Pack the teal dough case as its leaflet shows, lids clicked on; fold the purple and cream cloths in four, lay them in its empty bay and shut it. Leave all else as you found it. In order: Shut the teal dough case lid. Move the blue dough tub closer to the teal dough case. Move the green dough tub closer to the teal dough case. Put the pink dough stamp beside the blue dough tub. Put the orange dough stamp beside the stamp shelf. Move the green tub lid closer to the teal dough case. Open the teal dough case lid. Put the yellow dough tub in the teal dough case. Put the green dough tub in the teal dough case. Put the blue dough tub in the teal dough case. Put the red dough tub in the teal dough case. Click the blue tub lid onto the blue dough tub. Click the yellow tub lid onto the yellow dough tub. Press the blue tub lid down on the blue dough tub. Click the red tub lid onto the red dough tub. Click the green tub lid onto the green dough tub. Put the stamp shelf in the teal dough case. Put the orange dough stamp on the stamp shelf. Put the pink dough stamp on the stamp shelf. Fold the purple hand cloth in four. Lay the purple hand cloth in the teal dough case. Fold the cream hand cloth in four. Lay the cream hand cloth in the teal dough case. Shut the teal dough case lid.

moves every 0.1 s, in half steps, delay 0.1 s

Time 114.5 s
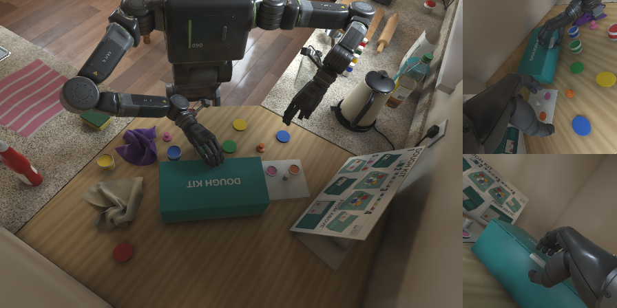C557 R517720383543571444543429444045t515517624i521576625m504577625r488578622l472579609e415673403 L583695418500600500570500572075t515498625i524409625m506408626r490460566l479461559e639653501

hold
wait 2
R498496502500502500500t500502500i500499500r500498500l500498500
R496492503502502500500t501511499i500495500m500498500r500495500l500496500
R495488505504504502500t500504500i500496500m500495500
R493484505504504502500t501513497i500493499m500496499
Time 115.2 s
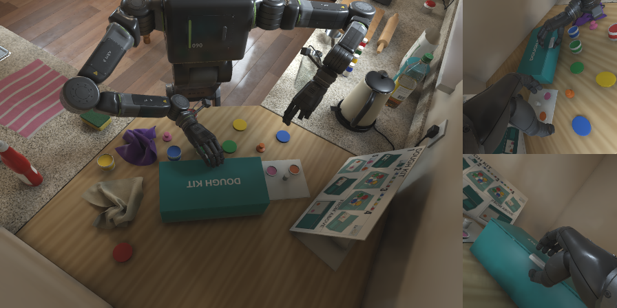C557 R517719383542571444543430443040t515520624i521575625m504576625r488575622l472577609e416673402 L583695418500600500570500572075t515498625i524409625m506408626r490460566l479461559e639653501

R497480506504506502500t499498500i500499500m500499500l500499500
R498476502504506502500t499496501m500499501
R500470500504508502500m500500501
R498468498506508503500t500499500m500499500
R498462496507510505500t500504500e515474490
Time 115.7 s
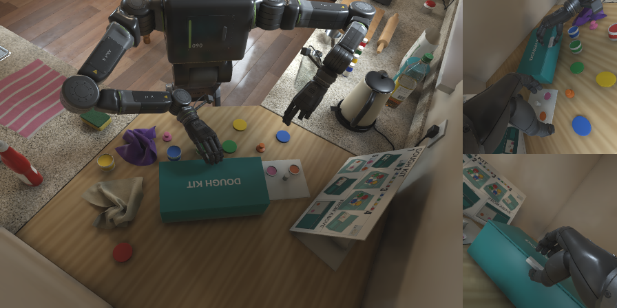C557 R516715383538574444541433439039t515518625i521571625m504573626r488573622l472575609e416671402 L583695418500600500570500572075t515498625i524409625m506408626r490460566l479461559e639653501

R499454494509512505500e520462486
R501456494507512505500t500507499
R498466496505510505500t500508499
R498482496504506502500
Rt499508499
